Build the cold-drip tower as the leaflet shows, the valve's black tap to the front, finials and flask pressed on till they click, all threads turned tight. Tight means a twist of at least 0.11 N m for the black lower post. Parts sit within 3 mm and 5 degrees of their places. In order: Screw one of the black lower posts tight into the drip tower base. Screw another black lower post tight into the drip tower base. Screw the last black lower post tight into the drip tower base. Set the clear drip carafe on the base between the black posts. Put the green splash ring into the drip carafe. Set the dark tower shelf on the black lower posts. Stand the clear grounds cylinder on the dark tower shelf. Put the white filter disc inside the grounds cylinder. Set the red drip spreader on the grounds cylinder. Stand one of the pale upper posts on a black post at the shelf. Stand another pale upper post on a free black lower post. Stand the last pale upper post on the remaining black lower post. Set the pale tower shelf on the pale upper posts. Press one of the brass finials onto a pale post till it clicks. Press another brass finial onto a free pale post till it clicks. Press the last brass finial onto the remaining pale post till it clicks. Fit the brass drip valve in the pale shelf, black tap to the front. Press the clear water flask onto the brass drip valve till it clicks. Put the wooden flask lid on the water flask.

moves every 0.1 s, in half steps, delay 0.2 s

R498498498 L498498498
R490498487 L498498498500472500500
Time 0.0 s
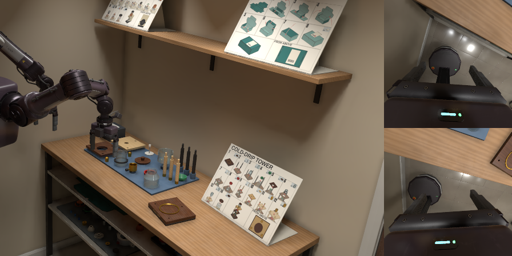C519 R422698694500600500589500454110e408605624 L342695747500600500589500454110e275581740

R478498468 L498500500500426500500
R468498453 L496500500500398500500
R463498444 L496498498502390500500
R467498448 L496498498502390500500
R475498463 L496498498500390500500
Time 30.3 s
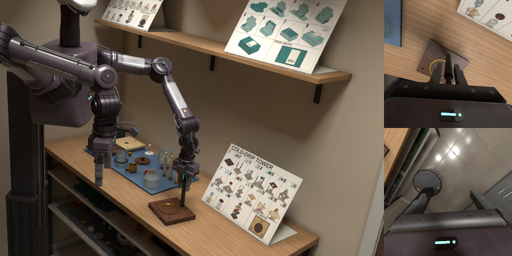C519 R450651544500600500498500400110e380556528 L513725678500600500583500445029e475605719

L498500500500456500500
L498500500500412500500
L498498504500396500500
L498498504500396498500
L498500502500396498500
L498500500500396500500
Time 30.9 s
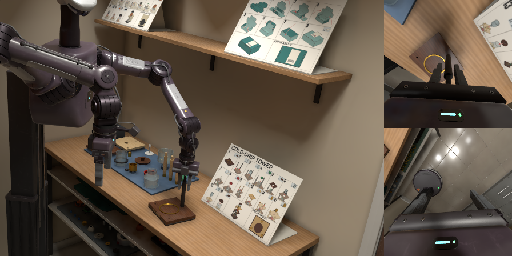C519 R450651544500600500498500400110e380556528 L513725678500600500600500504029e473611722

L498498502500394500500
L498498502500394500500
L498498502500396500500
L498500502500396498500
L498500502500396498500
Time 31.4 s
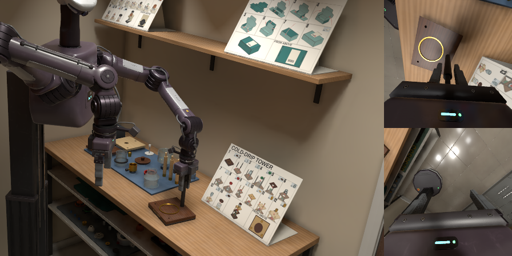C519 R450651544500600500498500400110e380556528 L513725678499600500550500586029e470619725

L496498502500396500500
L498498502500396500500e494518497
L498500502500396500500
L498500500500396500500
L498498500500394500500
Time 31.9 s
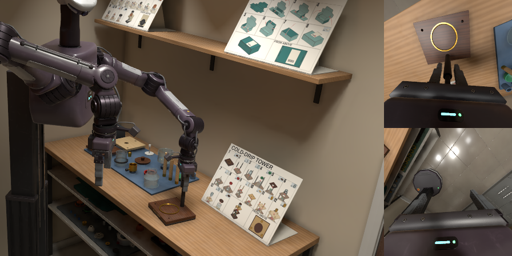C519 R450651544500600500498500400110e380556528 L514725678500600500455500589029e467625727

L498498502500396498500
L497500504500396498500
L496500502500396500500
L498498502500394500500
L498498500500396500500
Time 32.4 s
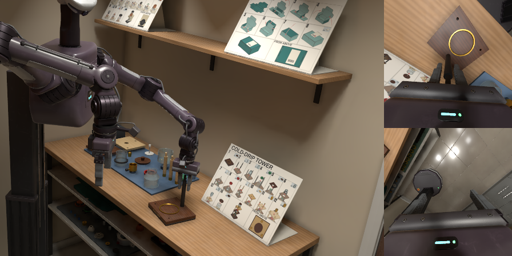C519 R450651544500600500498500400110e380556528 L513725678500600500401500511029e464632727

L498498500500396500500e495514493
L498500502500396500500
L500498502500396498500
L496500500500396500500
L496498500500396500500
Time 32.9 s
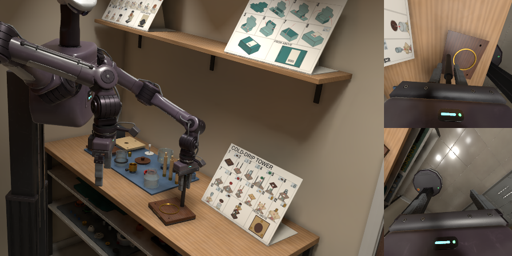C519 R450651544500600500498500400110e380556528 L514725678500600501437500422029e461637726

L498498502500394498500
L498498502500402498470
L498500502498438500500
L498500502498476500500
hold
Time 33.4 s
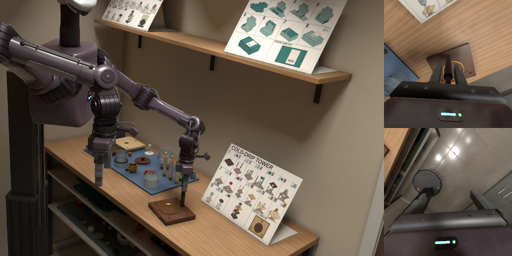C519 R450651544500600500498500400110e380556528 L513725678500600501525501403029e459642725

hold
hold
hold
hold
L496498502502544500500
L496498502502588500500
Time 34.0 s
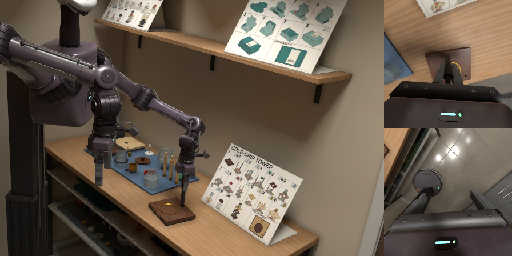C519 R450651544500600500498500400110e380556528 L514725678500600500530500405016e458642725

L496498502500604500500e517476504
L496498502500604500500
L497498504502604500500
L497498504502606500500
L497498504500604500500
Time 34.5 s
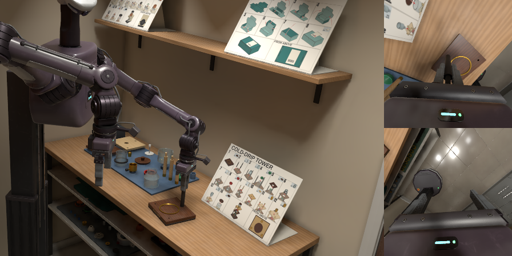C519 R450651543500600500498500400110e380556528 L514725677500600500450500413016e461637726

L497500504500604500500
L497500504502604500500
L498500504502606500500
L499500506500606500500
L498500504500604500500e516472496
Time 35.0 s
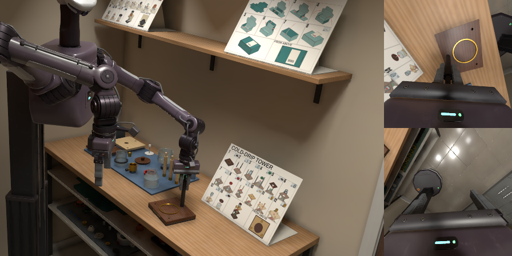C519 R449651544500600500498500400110e380556528 L513725677500600500400500505016e464632727

L498500504502604500500
L498500504500604500500
L500500504500604500500
L500500504500606500500
L500500504500604500500
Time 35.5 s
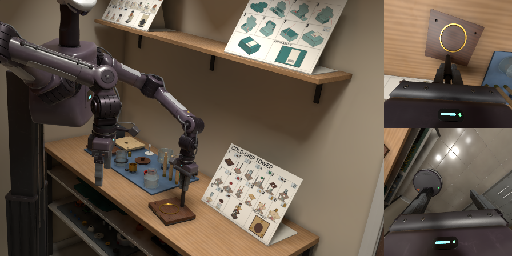C519 R449651544500600500498500400110e380556528 L513725677500600500450500586016e468625727

L500500504500604500500
L500500502500606500500
L500500502500606500500
L500500502500604500500
L500500502500604500500e514470484
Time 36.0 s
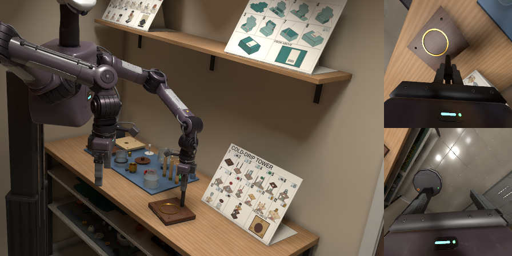C519 R450651544500600500498500400110e380556528 L513725678500600500546500589016e470619726

L500500500500604500500
L498500500500606500500
L498500500500606500500
L498500500500604500500
L498500500500604500500
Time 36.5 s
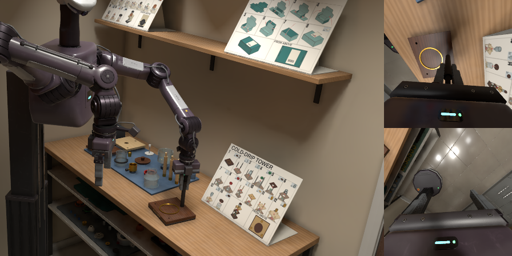C519 R450651544500600500498500400110e380556528 L513725678500600500599500510016e473611722

L496500500500598500513
L496500500500564500500
L496500500500526500500
hold
hold
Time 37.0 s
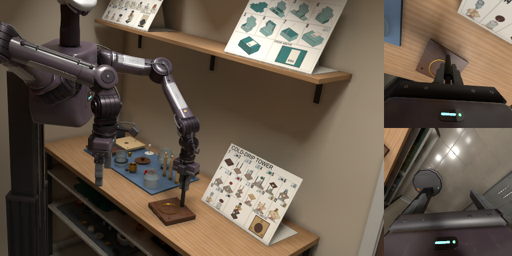C519 R450651544500600500498500400110e380556528 L513726678500600500583500444026e475606719

hold
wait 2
L498500502500456500500
L498500502500410500500
L498498502500394500500
L498498502500396500500
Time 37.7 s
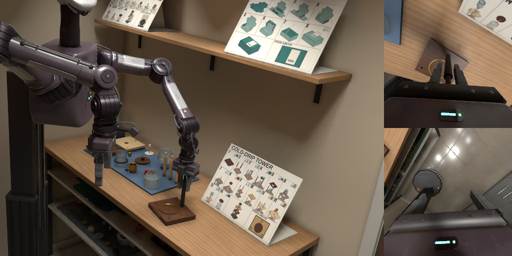C519 R450651543500600500498500400110e380556528 L513726678500600500594500465029e474608720

L498500502500396500500
L498500502500396498500
L498498502500396498500
L498498502500396500500
L498498500500394500500
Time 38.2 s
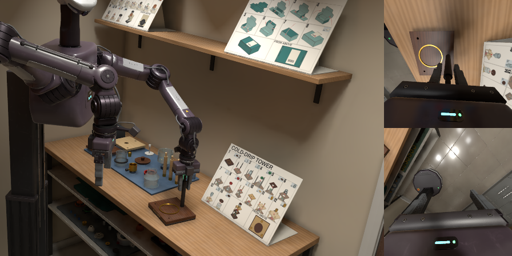C519 R450651544500600500498500400110e380556528 L514726678500600500586500551029e472615724

L498500500500394500500
L498500502500396500500e492520501
L498498502500396498500
L496498502500396498500
L496500502500396500500
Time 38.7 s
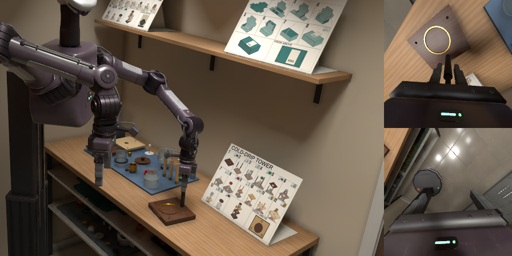C519 R450651544500600500498500400110e380556528 L514726678499600500503500600029e469622726

L498500502500396500500
L498498500500396500500
L498498502500394500500
L498498502500394500500
L498500502500396500500
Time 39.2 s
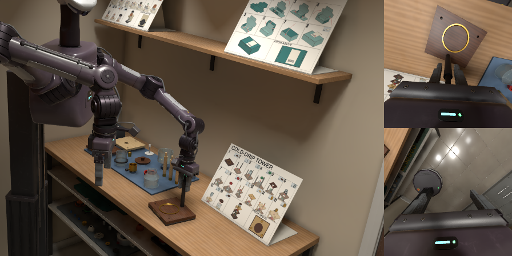C519 R450651544500600500498500400110e380556528 L514725678500600500413500549029e465630727

L498500502500396500500
L498498500500396498500e493514495
L496498500500396498500
L496500502500396500500
L498500502500394500500
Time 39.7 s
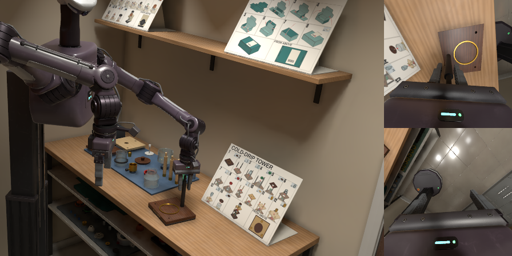C519 R450651544500600500498500400110e380556528 L514725678500600500412500453029e462635727

L498498502500394500500
L498498502500396500500
L498498502500396498500
L498500502500402498471
L498500502500438500500
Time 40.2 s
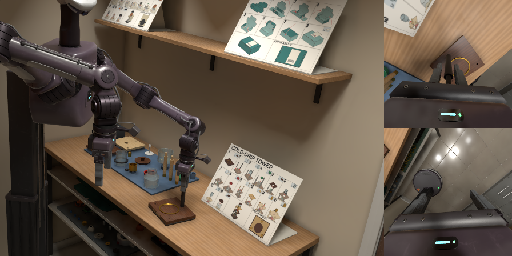C519 R450651544500600500498500400110e380556528 L513726678499600501492500400029e459640725

L498498502500476500500
hold
hold
hold
hold
